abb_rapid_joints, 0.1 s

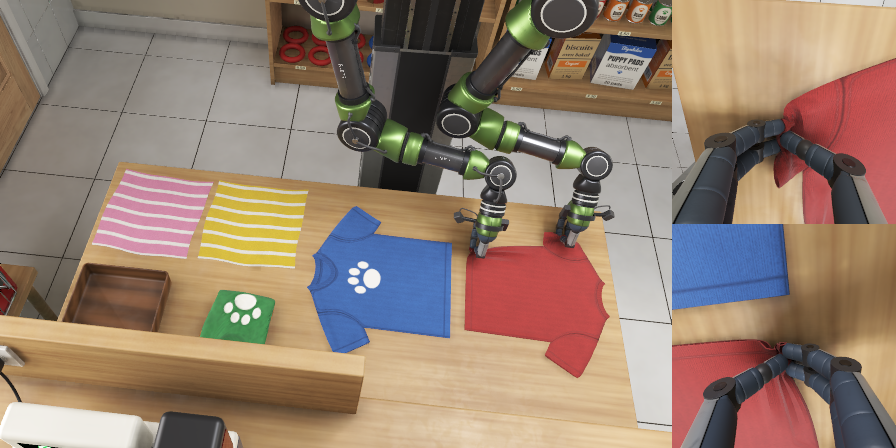R joints -76 7 82 -40 -83 -96, 253 187 15, 0 0 -100, -100 8 0, 0, tips 0 -5 140, 12 7 143, -12 9 144. L joints 76 -26 113 40 -81 95, 201 418 14, -1 0 -100, 100 -7 -1, 0, tips 0 5 139, 12 -8 143, -12 -8 143. Torso joints 688. Base. Camera 1111 -173 1356, -56 -1 -83, -7 100 4
T_ROB_R: MoveAbsJ [-76.1,7.2,81.6,-39.7,-83.2,-96.4], vmax, fine, tool0;
T_ROB_R: g_MoveTo 0.0;
T_ROB_R: Set_thumb [0.0,-4.6,139.6];
T_ROB_R: Set_index [11.5,7.0,143.1];
T_ROB_R: Set_middle [-11.5,8.5,143.7];
T_ROB_L: MoveAbsJ [75.7,-26.2,112.7,39.6,-80.9,95.4], vmax, fine, tool0;
T_ROB_L: g_MoveTo 0.0;
T_ROB_L: Set_thumb [0.0,4.6,138.9];
T_ROB_L: Set_index [11.5,-8.0,142.8];
T_ROB_L: Set_middle [-11.5,-8.3,143.0];
Set_torso [688.0];
Set_base [0.0,0.0,0.0];

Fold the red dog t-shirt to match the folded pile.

T_ROB_R: MoveAbsJ [-75.7,7.2,81.5,-39.7,-82.8,-96.7], vmax, fine, tool0;
T_ROB_R: Set_thumb [0.0,6.5,135.1];
T_ROB_R: Set_index [11.5,-3.5,139.5];
T_ROB_R: Set_middle [-11.5,-4.0,139.1];
T_ROB_L: MoveAbsJ [74.9,-26.1,112.5,39.6,-80.3,96.0], vmax, fine, tool0;
T_ROB_L: Set_thumb [0.0,-7.5,133.9];
T_ROB_L: Set_index [11.5,3.9,138.3];
T_ROB_L: Set_middle [-11.5,3.7,138.5];
Set_base [0.1,0.0,0.0];
